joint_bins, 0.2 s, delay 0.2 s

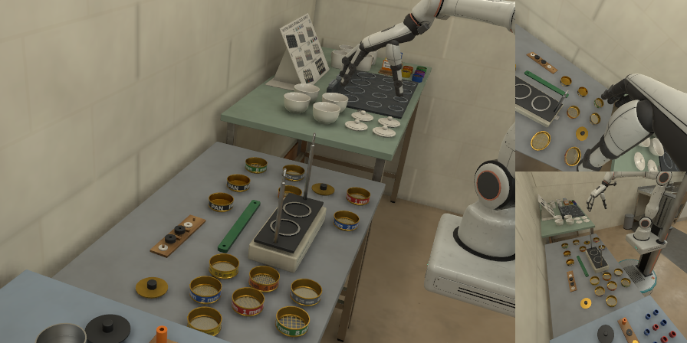R joints 42 -13 108 9 70 -71, 467 -226 1179, 0 0 -100, 100 0 0, 136, tips 21 -16 175, 30 148 177, 6 149 178, -18 150 173, -40 147 146. Torso joints 493. Base. Camera 202 1417 1688, 30 -84 -45, -92 -38 9

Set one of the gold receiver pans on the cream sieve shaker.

128 128 128 128 128 129 255 128 128 128 128 128 128 128 128 128 128 128 128 128 128 128 128 127 126 128
